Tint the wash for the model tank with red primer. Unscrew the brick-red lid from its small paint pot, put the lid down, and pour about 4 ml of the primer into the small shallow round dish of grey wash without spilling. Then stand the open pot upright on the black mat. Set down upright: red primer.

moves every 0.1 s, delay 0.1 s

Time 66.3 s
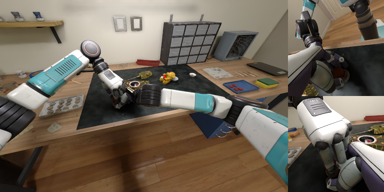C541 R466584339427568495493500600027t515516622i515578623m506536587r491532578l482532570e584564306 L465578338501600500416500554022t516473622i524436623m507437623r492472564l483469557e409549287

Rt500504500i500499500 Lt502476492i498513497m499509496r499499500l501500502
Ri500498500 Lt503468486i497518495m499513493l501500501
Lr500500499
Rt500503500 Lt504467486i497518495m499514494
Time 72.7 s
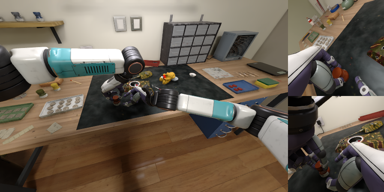C541 R477581340414550494493500600027t515516622i515579623m506536587r492532578l482532571e598565296 L464578339500600500600500494020t514473622i524438623m506438622r492471564l483469557e420522295

L500501499
Le501496500
hold
hold
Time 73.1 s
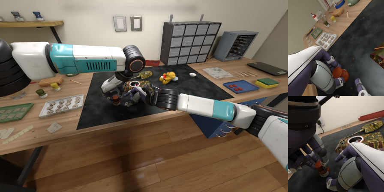C541 R477581340414550494493500600027t515516622i515579623m506536587r492532578l482532571e599565296 L464578339500600500600500500020t515473622i524438623m506438622r492471564l483469557e422518296

hold
hold
hold
hold
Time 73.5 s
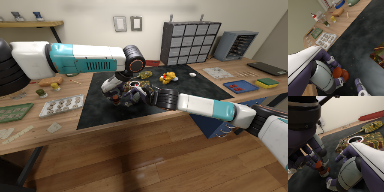C541 R477581340414550494493500600027t515516622i515579623m506536587r492532578l482532571e599565296 L464578339500600500600500500020t515473622i524438623m506438622r492471564l483469557e422518295

R500500500
hold
Li497516495m500511496
hold
Lt505473490i497514496m500509496
Lt501490497i499506498m500504498
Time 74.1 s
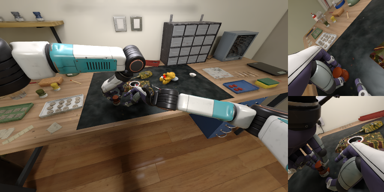C541 R477581340414550494493500600027t515516622i515579623m506536587r492532578l482532571e599565296 L464578339500600500600500500021t516472622i524437623m506437623r492471564l483469557e422518295

L499501500t499501500i500501500m500500499r500500501l501500500e500494499
R500500500 Lt499501500r500500501l500500501e501491499
L500500499t499501500i500501500m499500500r500500499l499500500e502490499
L500499499i500499500m499499500r500500499l500500499e502490499
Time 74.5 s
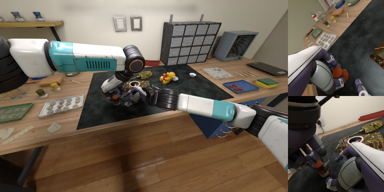C541 R477581340414550494493500600027t515516622i515579623m506536587r492532578l482532571e599565296 L464578339500600500600500500024t515475623i524436623m506436622r493471565l483469557e423516295

L500498500t500502499i500498500m500497500l501500500e502491499
L500498500t500504499i500493500m500493500r500500503l501500504e502491499
L500498499500501500500t500505500i500487500m500490501r499499506l500500504e502491499
L500499500500507500500t500506500i500487500m500489501l499499507e500487497
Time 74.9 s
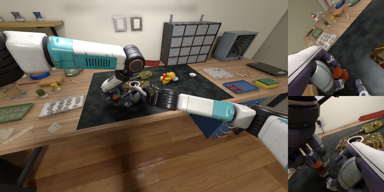C541 R477581340414550494493500600027t515516622i515579623m506536587r492532578l482532571e599565296 L464578339500600500600500500032t515478622i524431624m506431622r493471566l483469558e424511295

L500499500500514500500t500504500i500494499r499498506l500500507
L500499500500522500500t500502500m501497500r499498505l500499508
L500499500500530500500r500498504l500499506
L500499500501539500500t500499500r500499503l500499505e477490487
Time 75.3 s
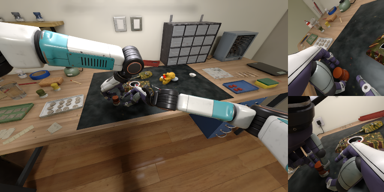C541 R477581340414550494493500600027t515516622i515579623m506536587r492532578l482532571e598565296 L464578339500600499597500474045t515483622i524423623m506423623r491469575l482469566e420508292

L500499500501546499500r500500502l500499502
L500499500500550499500l500499502
L500499500500550500500r500500501e462498476
L501499500500550500500
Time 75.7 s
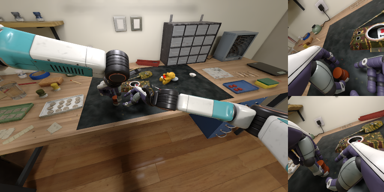C541 R477581340414550494493500600027t515516622i515579623m506536587r492532578l482532571e599565296 L464577339500600500557499418044t515482622i524423623m507423623r491468578l482468569e405505283

L501499499500550500500e464504472
L500499499500550499500
L501499500500548499500e474505477
L500500501500543499500
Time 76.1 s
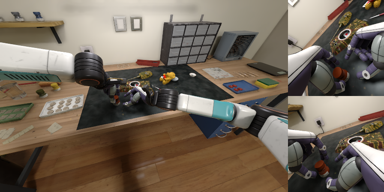C541 R477581340414550494493500600027t515516622i515579623m506536587r492532578l482532571e599565296 L465577339500600499486499401044t515482622i524423623m507423623r492468578l482467570e392507272

R500500500 L500499500500537499500
L500499500500534499500
L500499501501533499500
L500499500501533500500
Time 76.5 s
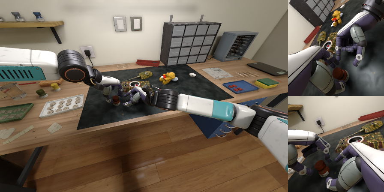C541 R477582340414550494493500600027t515516622i515579623m506536587r492532578l482532571e598565296 L465577339500600499435500424044t515482622i524423623m507423623r492468578l482467570e388511269

L500500499500533500500
L500500499500536500500
L500500499500541500500
L500500499500545500500
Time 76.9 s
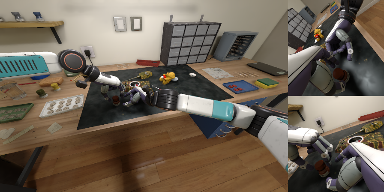C541 R477582340414550494493500600027t515516622i515579623m506536587r492532578l482532571e599565296 L465577339500600500406500466044t515482622i524423623m507423623r492468578l482467570e390521274

L500500499500548500500e525516526
L500499499501550500500
L500499499501551500500e538505531
L500499499500548501500
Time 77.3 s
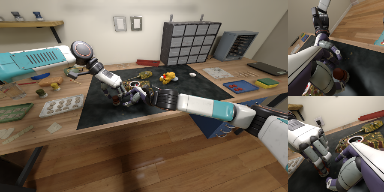C541 R477581340414550494493500600027t515516622i515579623m506536587r492532578l482532571e599565296 L465577339501600500407501537044t515482622i524423623m507423623r492468578l482467570e403526285

L500499499500541501500
L500500499500533501500
L499500500501524501500e521496512
L499500500501515501500
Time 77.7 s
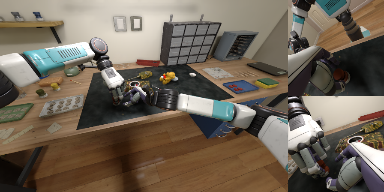C541 R477581340414550494493500600027t515516622i515579623m506536587r492532578l482532571e598565296 L465577338501600499442501581044t515482622i524423623m507423623r492468578l482467570e415527293

L499499500500507501500
hold
hold
Lt500499500i500501500m500501500
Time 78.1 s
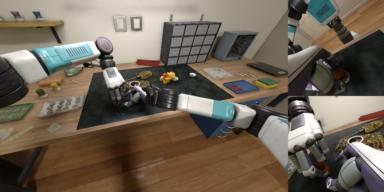C541 R477581340414550494493500600027t515516622i515579623m506536587r492532578l482532571e599565296 L464577338500600499450501587044t515482622i524423623m507423623r492468578l482467570e416526293

Lt500496500i500505500m500505500
hold
Lt500496500i500504500m500505500
Lt500496500i500504500m500505500
Lt500496500i500504500m500505500
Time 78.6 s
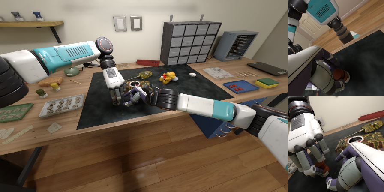C541 R477581340414550494493500600027t515516622i515579623m506536587r492532578l482532571e599565296 L464577338500600499450501587034t515478622i524428623m507429623r492468578l482467570e416526293

Lt500496500i500504500m500505500
Lt500496500i500504500m500505500
Lt500496500i500504500m500505500
Lt500501500i500504500m499500500
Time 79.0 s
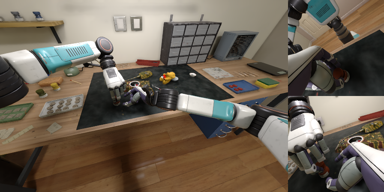C541 R477581340414550494493500600027t515516622i515579623m506536587r492532578l482532571e599565296 L464577338500600499450501587026t515474622i524433623m507434623r492468578l482467570e416526293

Lt500501500i500504500
Li500504500
Li500505499
Lt501489497i499503499m500505498r500501498
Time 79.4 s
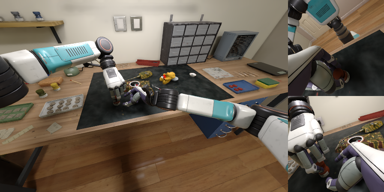C541 R477581340414550494493500600027t515516622i515579623m506536587r492532578l482532571e599565296 L464577338500600499450501587026t515476622i524437623m506433623r492468578l482467570e416526293

Lt502482495i499505499m500508497r500501496l501501496
Ll502501496
Lt501483495i498509498m500509497r500501496l502501496
L501504500501499500500t501481493i498511497m500511496r500501496l501501496
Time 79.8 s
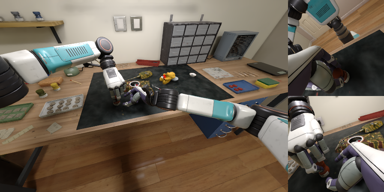C541 R477581340414550494493500600027t515516622i515579623m506536587r492532578l482532571e599565296 L464577338500600499450501587022t516472622i524437623m506435623r492469575l483468566e416526293

L501508500501497500500t502479493i498511497m500512496r500501496l501501496
L500508500500492500500t502477491i498511497m500512495r500501496l501501496
L499507500500486500500t502474490i498512497m499513495r500501496l501500496
L499507500500478500500t503471488i498513496m499514494r500501496
